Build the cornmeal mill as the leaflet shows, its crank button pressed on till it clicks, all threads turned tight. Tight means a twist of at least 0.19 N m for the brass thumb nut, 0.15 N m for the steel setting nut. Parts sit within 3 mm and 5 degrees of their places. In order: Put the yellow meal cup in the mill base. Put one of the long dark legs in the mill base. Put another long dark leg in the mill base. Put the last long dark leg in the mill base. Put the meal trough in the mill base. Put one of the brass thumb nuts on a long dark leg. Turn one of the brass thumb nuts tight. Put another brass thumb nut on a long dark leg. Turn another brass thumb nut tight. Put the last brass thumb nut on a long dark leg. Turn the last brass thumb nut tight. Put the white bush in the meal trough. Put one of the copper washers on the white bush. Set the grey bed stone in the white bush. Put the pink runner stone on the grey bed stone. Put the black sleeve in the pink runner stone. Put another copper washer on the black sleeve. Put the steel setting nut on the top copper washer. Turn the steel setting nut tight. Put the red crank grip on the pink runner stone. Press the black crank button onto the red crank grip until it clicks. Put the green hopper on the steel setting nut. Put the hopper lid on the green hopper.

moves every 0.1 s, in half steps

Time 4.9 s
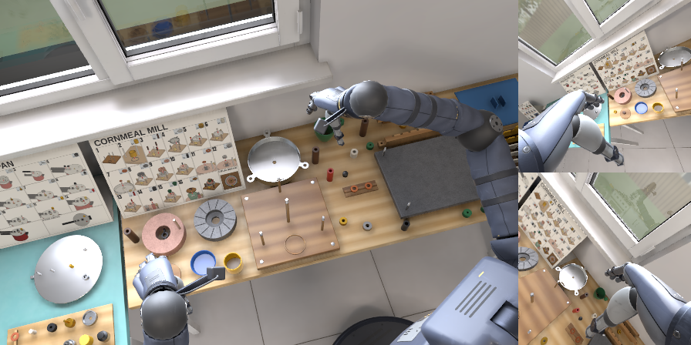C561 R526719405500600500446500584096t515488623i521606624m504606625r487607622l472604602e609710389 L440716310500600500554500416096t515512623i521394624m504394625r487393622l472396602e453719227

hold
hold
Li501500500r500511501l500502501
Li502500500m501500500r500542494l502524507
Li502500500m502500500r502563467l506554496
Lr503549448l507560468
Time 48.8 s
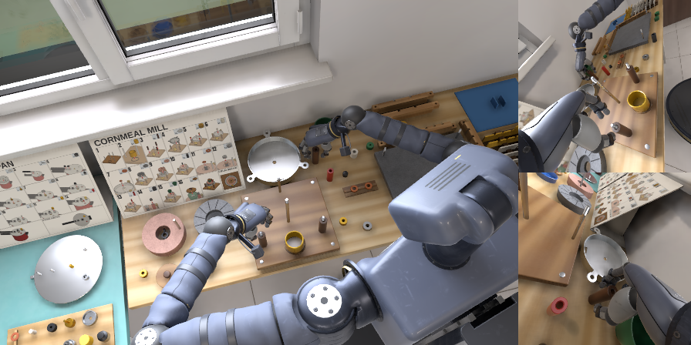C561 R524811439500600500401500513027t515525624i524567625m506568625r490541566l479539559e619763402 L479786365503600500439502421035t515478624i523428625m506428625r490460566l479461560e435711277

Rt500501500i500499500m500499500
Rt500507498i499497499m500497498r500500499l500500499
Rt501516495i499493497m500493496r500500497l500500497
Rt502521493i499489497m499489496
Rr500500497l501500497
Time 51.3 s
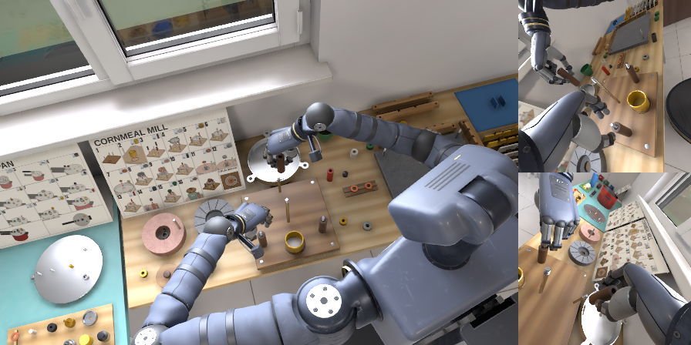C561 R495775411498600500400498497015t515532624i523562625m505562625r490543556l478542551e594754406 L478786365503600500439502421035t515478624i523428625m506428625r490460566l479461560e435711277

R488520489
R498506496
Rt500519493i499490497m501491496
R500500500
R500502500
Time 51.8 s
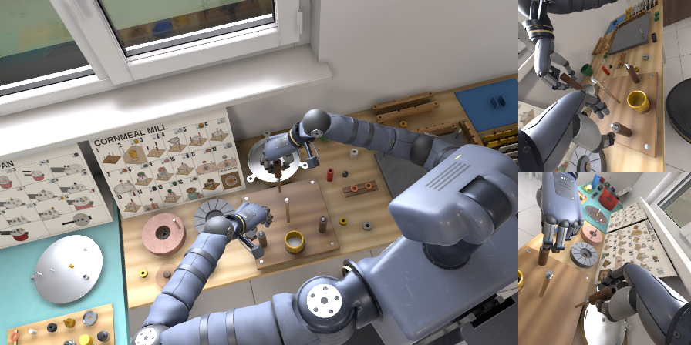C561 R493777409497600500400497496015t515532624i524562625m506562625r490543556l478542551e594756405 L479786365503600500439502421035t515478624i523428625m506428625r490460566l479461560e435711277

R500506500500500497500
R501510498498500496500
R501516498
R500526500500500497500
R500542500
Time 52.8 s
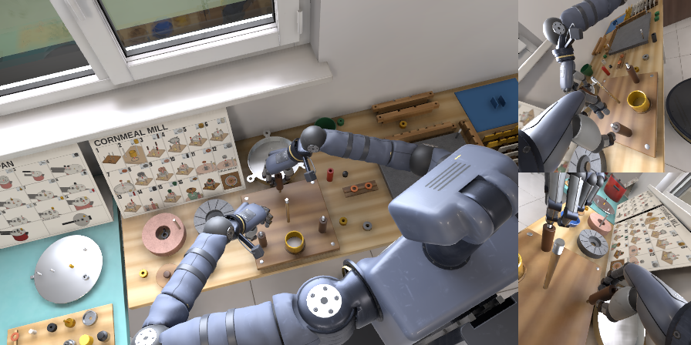C561 R494799409500600499400500496015t514532623i524562625m507563625r490543556l478542551e595762400 L479786365503600500439502421035t515478624i523428625m506428625r490460566l479461560e435711277

R500544500
R500524500
R500508500t502519493m499490496
hold
hold
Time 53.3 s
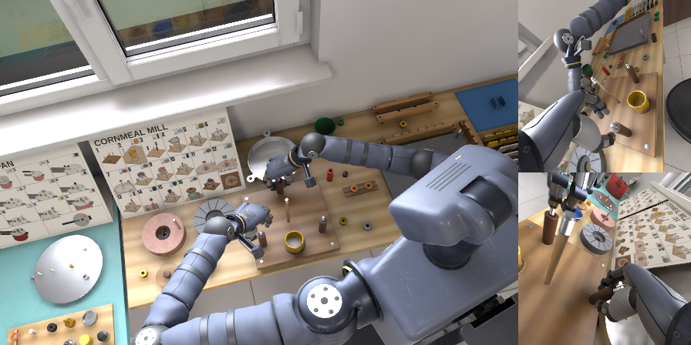C561 R494806409500600499400500496015t514532623i524562625m506562625r490543556l478542551e595764398 L479786365503600501439502421035t515478624i523428625m506428625r490460566l479461560e435711277

Rt502514495i499493498m500492497 Lt500497500i500504500m500503500
Rt501505499i500498499m500497499 Lt500496500i500505500m500504500
Rt500499500i500501500m500501500 Lt500496500i500505500m500504500
Rt500498500i500502500m500502500 Lt500496500i500505500m500504500
Rt500497500i500503500m500504500 Lt500497500m500504500
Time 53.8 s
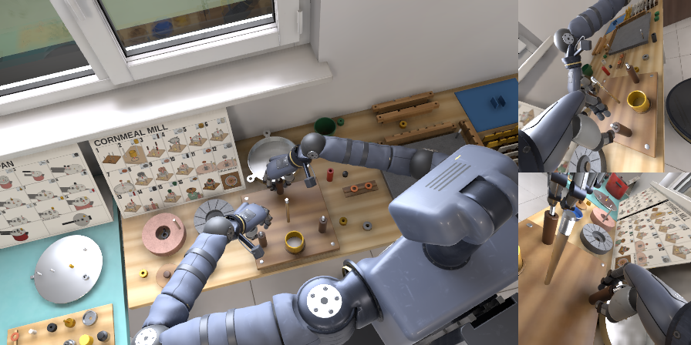C561 R494806409500600499400500496019t515530624i524563625m506564625r490543556l478542551e595764398 L479786365503600500439502421025t515473624i523434625m506433625r490460566l479461560e435711277

Rt500496500i500504500m500504500 Lt500497500
Rt500494500i500506500m500506500r500500503l500498504 Lt500495499i500503499l500500499
Rr500499504l500499503 Lt500498500i501500500l500499500
Rt500497501i500503501r500498507l501498506 Lt500495499i500503499m500503499r500500499l500500499
Ri500502501r500499504l501499504 Lt500501501i500499501m500501501r500500501l500500501
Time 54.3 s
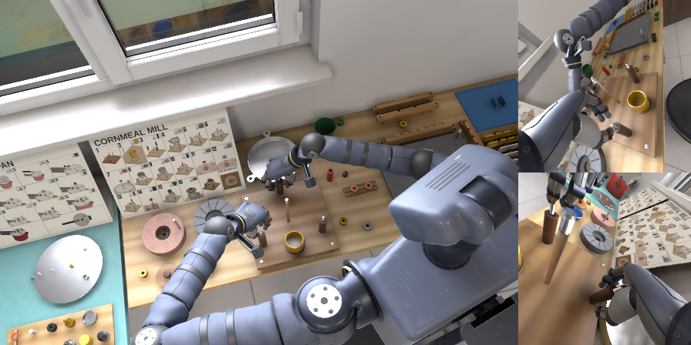C561 R494806409500600499400500496032t514523624i524570625m506571625r490541561l478540555e595764398 L479786365503600500439502421016t515468624i524438625m506437625r490460566l479461559e435711277

Rr500501503l500500503 Lt500495498i499503499m500503499r500500499l500500499
Rt501500500r500500502l500500502 Lt500502501i500498501m500499501r500500501l500500501
R500498500r500500502
R500486500
R500470500r500499501l501500501
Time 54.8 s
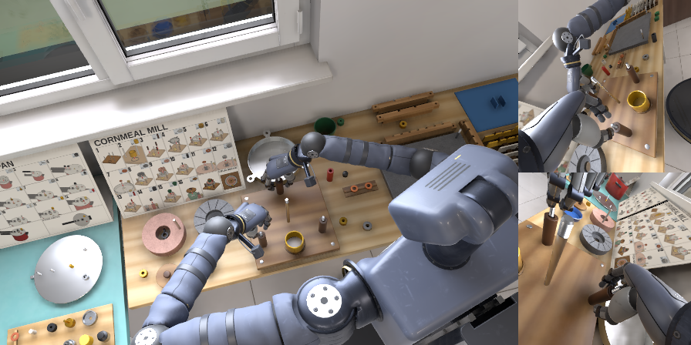C561 R493804409500600499400500496033t515523624i524571626m506571625r490541565l478539559e595764398 L479786365503600500439502421018t515469625i524437626m506437626r490460566l478461560e435711277

R502450501r500499501 Ll500500499
R502432501 L500500503
R504418508502496497500 L499492519499504504500
R507416520505492494500 L496484539499508509500
R518448550512486487500 L492482566497512515500e492494576
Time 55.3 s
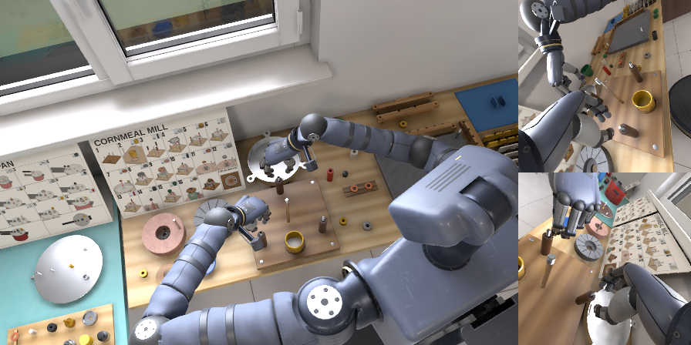C561 R495784413503600502400503492033t515523624i524571626m506571625r490540566l479539559e593757404 L478784371499600500435499424018t515470625i524437626m506437626r490460566l478461559e434711282

R527492574517480480500t500504500i500494500m500497501 L492486586495516516500e494492600
R530524584518478479500t500505500m500496501 L491494595496520519500e502494610
R531540580520476483500t500505500i500493499m500495500 L491504595497520520500e510498611
R529548573522476484500t500504500m500495500 L489514593499520522500e516502603
R527552569522476484500t500505499i499496499m500497499 L490522589500520520500e525508602
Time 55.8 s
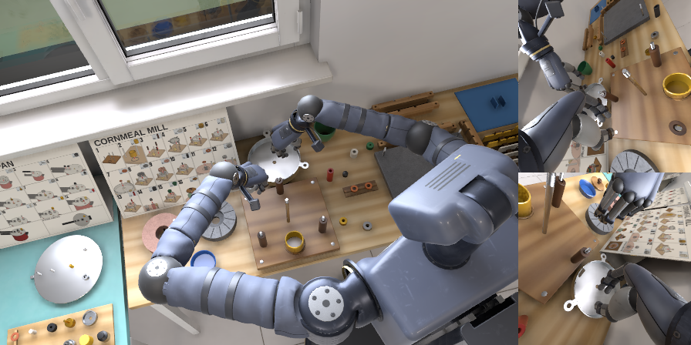C561 R504793435518596523407524474020t515529624i524563625m506565625r490540566l479539559e592748410 L474785396480598498424483437018t515470625i524437626m506437626r490460566l478461559e436710311

R526556566522476484500t500502500i499500500m500498500 L491528587500520520500
R525558560522476486500t500506499i499498500m500497499 L489536586502520521500
R520550547518480489500t500499500i500501500m500499500 L490542585502522521500
R514534532513484492500t500499500i501501500 L491546580503522520500
R505516516508492496500 L492554576503522520500
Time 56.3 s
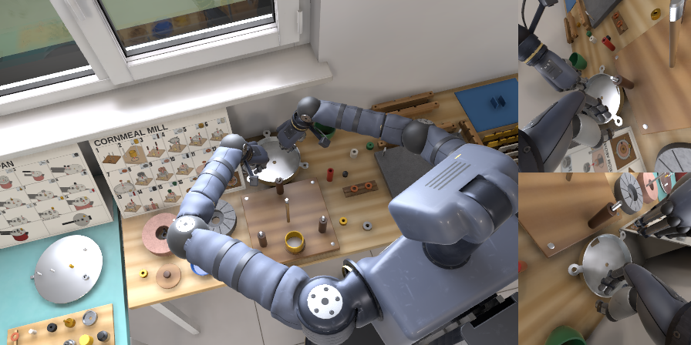C561 R509805449522588542416539462017t515531624i524563625m506563625r490540566l479539559e589747410 L471796420463593505417469453018t515470625i524437626m506437626r490460566l478461559e446716335

R502506504 L491556570503522520500e555532570
L493550554504518515500e547526554
L494538535503512512500
L495520516502506507500
hold
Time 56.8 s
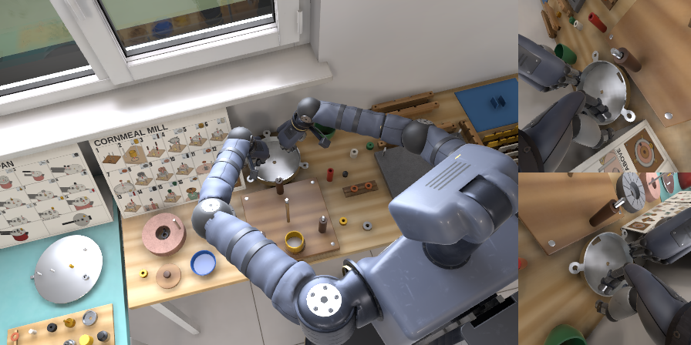C561 R509806449522588542416539462017t515531624i524563625m506563625r490540566l479539559e589747410 L469805431454588511416461462018t515469625i524437626m506437626r490460566l478461559e457722348

hold
L501500498502500501500
hold
L500500500
L500502500
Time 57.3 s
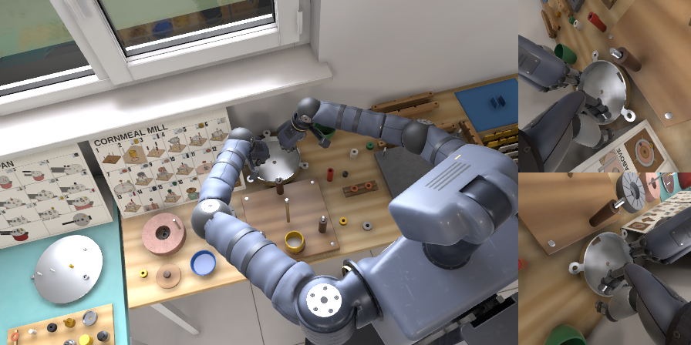C561 R509806449522588542416539462017t515531624i524563625m506563625r490540566l479539559e589747410 L469806431454588512416461462018t515469625i524437626m506437626r490460566l478461559e457722347

R501510498 L500512500
R501524498 L500526500
R500540500 L500540500
R500546500 L502546501
R498538499 L501538498
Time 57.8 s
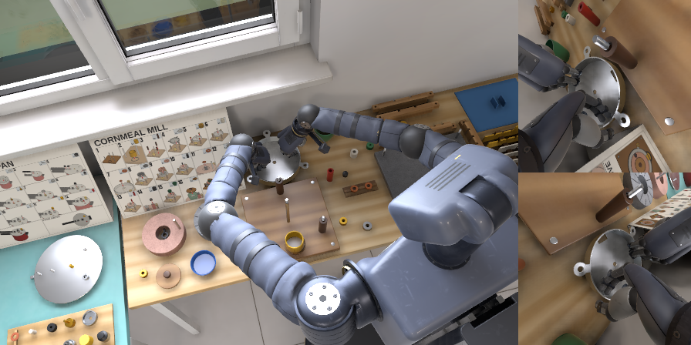C561 R509814449522588542416539462017t515531624i524563625m506563625r490540566l479539559e588749408 L469815431454588511416461462018t515469625i524437626m506437626r490460566l478461559e460728348

R500522500 L500522500
R501510498 L500510500
Li500498500
Ri500501501 L498504499
Rt500503500i500499501m500497500 Lt500495500i501503501m500505500
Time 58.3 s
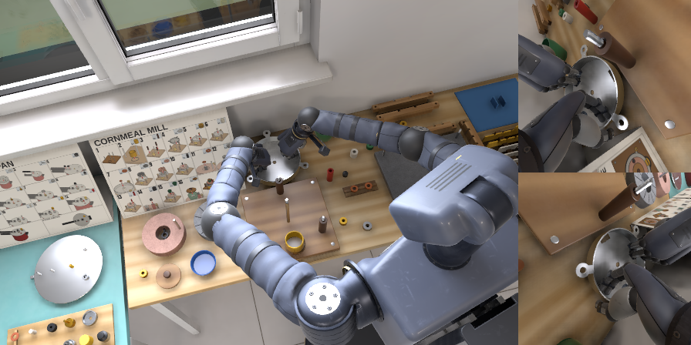C561 R509816448522588542416539462016t515531624i524561625m506563625r490540566l479539559e587750407 L470816431454588512416461462016t515469625i523439625m506437626r490460566l478461559e461730349

Rt500504500i500498501m500496500 Lt500494500i501503501m500506500
Ri500497500m500496500 Lt500494500i501504501m500506500
Rt500503500i500496500m500496500 Lt500494500i500506500m500506500
Rt500503500i500498500m500496500 Lt500495500i500506500m500506500
Rt500503500i500501500m500495500 Li500500499m500506499
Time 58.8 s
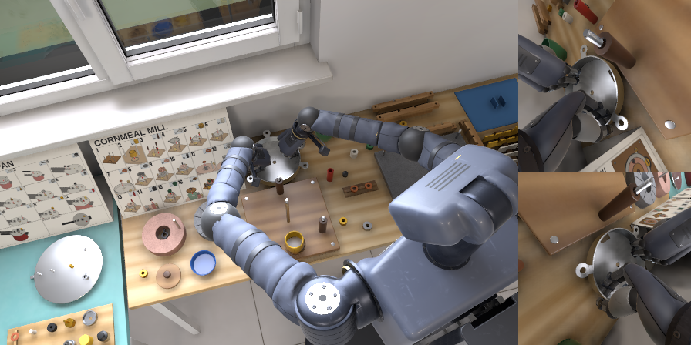C561 R509816448522588542416539462006t515536624i524558625m506557625r490540566l479539559e587750407 L470816431454588512416461462002t515463625i524446626m506446626r490460566l478461559e461730349

Rt500503500m500498500 Lt501484493i498508496m500507495r500500498l501500499
Rt499503500m500501500 Lt504468484i496516492m499513491r500500497l501500497
Rt499503500 Lt506459475i495522489m498519487r500500497
Rt500503500 Lt506461477r500500497l501500497
Rt500504500 Li495521490r500500497
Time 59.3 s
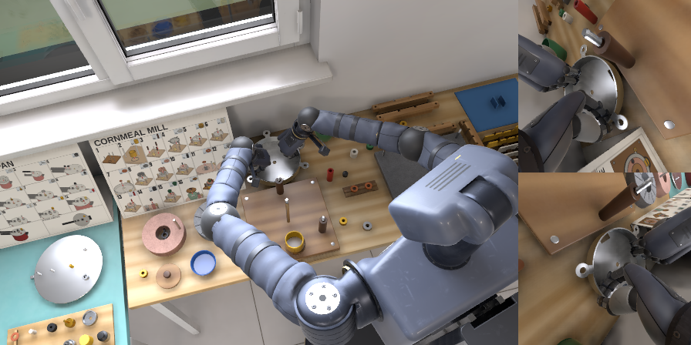C561 R509816449522588542416539462003t515540624i524559625m506558626r490540566l479539559e587750407 L470817431454588512416462462000t516459624i523447625m506446625r490460562l479461556e461730348

Rt501506498i500497499m500495498 Lt505465479i496519491m498518489r500500497l501499498
Rt503521490i498489496m499488494r500500498l500500498 Lt503471486i497515494m498514492r500500497l500500498
Rt505534480i497482492m499481489r500500497 Lt503471485i496515493m498515492l500500498
Rt504529484i497486494m499484491r500500497l501500497 Lt503467482i496517492m500516491r500499497l500500498
Rt503527486r500500497 Lt505463479i498520490m500518490l500499498
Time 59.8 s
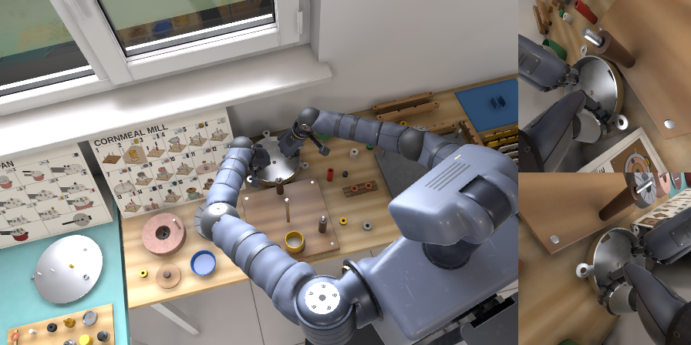C561 R509817449522588542416539462000t515542623i523557624m504556625r490540563l479539557e587750407 L469817431455588512416462462000t515460624i521447625m506446625r490460558l479461553e461730348

R500498500500500500500t504531483i497486494m500482491r500500497l501501498 Lt505462477i498520490m498519489
Rt506534480i498484493m501480489r500500497l500500498 Lt503468482i498516492m499516491r500499498l500499499
Rt506536477i498483492m500480488r500500497l500500498 Lt502468483i497515493m499515491l500499499
R502498501t504534480i498485494m498482490l500500498 Lt502463478i495517491m499516490r499499499
R502490501t502526486i498489495m498486492r500501497l500501498 L498492499t502460476i493518491m500516490r499498499l500499500
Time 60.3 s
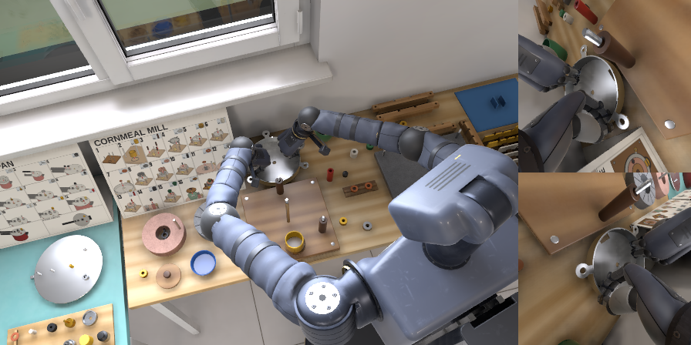C561 R509816449521588542416538461000t515542623i523556624m505556625r490540559l479540553e587750407 L470817431455588512416462462000t517460624i523447625m505447624r490458556l478459551e461730348

R502478501t503529484i498488495m499484491l500501498 L498480499l500499500
R504462501t504533481i498486494m500482490 L503462500t502461477m499517490
R508450499t505536478i498484493m499480489r499501499l500501499 L507450498e486462499
R512438497 L511438495
R515430496t504536478r500502499l500501499e527476524 L514430495
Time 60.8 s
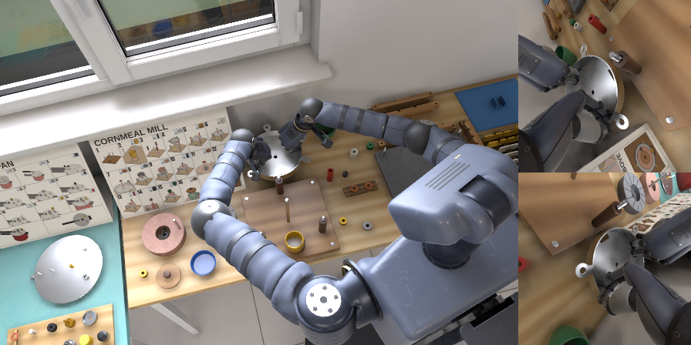C561 R511804448521588542416538462000t516542623i525556624m506556625r490542556l478541551e591748410 L471804430455588513416462462000t517460624i525448625m506447624r490457556l478458551e457723347

R516426495 L515426493
R519426491 L516426492
R520426490 L515426489
R520426490 L517426487e487452491
R521426485 L519428484e491452496
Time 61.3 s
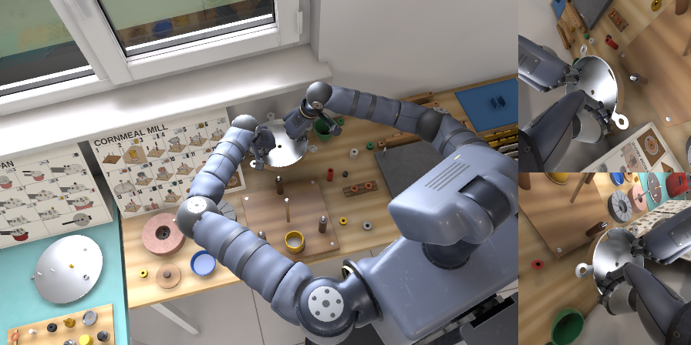C561 R515784446521588542416538462000t516542623i525556624m507556625r490543556l478542551e598742416 L476784428455588513416462462000t517460624i525448625m506447624r490457556l478458551e452711344

R522428484 L519430481e490454490
R523430479 L521432478
R523432475 L522432474t500461477
R525436469 L524436468
R526438464 L524438463
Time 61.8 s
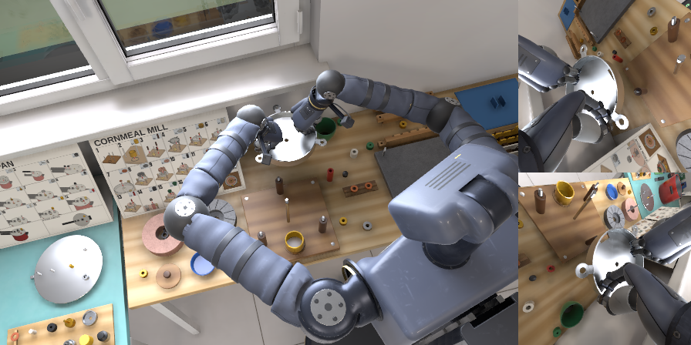C561 R521766439521588542416538462000t516542623i525556624m507556625r490543556l478542551e604737419 L482767421455588513416462462000t517460624i525448625m506447624r490457556l478458551e448701340

R527444456 L525444456
R528450448 L523450448e487464473
R524460440 L522462439e485466467
R520472435 L518474434
R515486429 L512488429
